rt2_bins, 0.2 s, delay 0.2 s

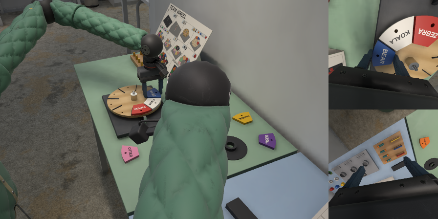R 598 -266 287, 0 0 -100, 11 99 0, 110. L 680 400 57, 0 0 -100, -99 -11 0, 56. Base. Camera 474 -559 706, 20 77 -60, 97 -26 -1

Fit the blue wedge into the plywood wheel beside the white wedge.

0 128 128 128 128 128 128 0 128 128 128 128 128 128 94 128 128 128
